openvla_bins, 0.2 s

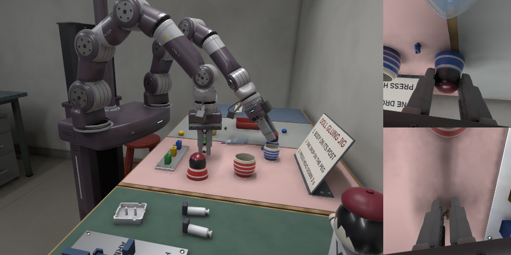R 39 70 774, 0 95 30, -100 0 1, 13. L 275 27 864, 51 86 -4, 49 -25 84, 36. Base. Camera 324, 1 -95 -30

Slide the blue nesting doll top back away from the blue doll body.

129 114 122 126 129 124 29 127 124 136 128 128 128 93 128 128 128
